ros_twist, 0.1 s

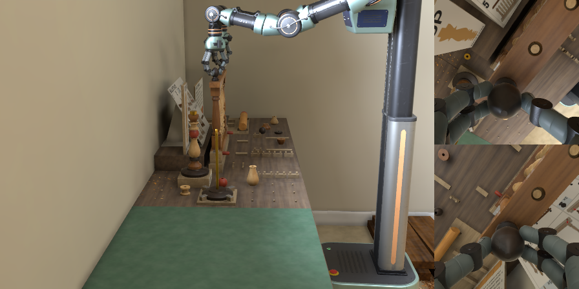R 690 -266 421, 0 1 -100, 72 69 0, 26, tips 0 -22 145, 12 21 146, -12 21 146. L 673 108 419, 0 0 -100, -81 -58 0, 27, tips 0 22 145, 12 -22 146, -12 -22 146. Base. Camera 402 2225 681, 12 -96 -26, -99 -12 -1

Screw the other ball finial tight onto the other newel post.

right_twist: {linear: {x: 0.000, y: 0.000, z: 0.000}, angular: {x: 0.00, y: 0.00, z: -2.09}}
right_gripper: {position: 0.011}
right_thumb: {thumb_x: 0.000, thumb_y: 0.000, thumb_z: 0.000}
right_index: {index_x: 0.000, index_y: 0.000, index_z: 0.000}
right_middle: {middle_x: 0.000, middle_y: 0.000, middle_z: 0.000}
left_twist: {linear: {x: 0.001, y: 0.004, z: 0.000}, angular: {x: 0.01, y: 0.01, z: -2.08}}
left_gripper: {position: 0.012}
left_thumb: {thumb_x: 0.000, thumb_y: 0.000, thumb_z: 0.000}
left_index: {index_x: 0.000, index_y: 0.000, index_z: 0.000}
left_middle: {middle_x: 0.000, middle_y: 0.000, middle_z: 0.000}
cmd_vel: {linear: {x: 0.000, y: 0.000}, angular: {z: 0.00}}
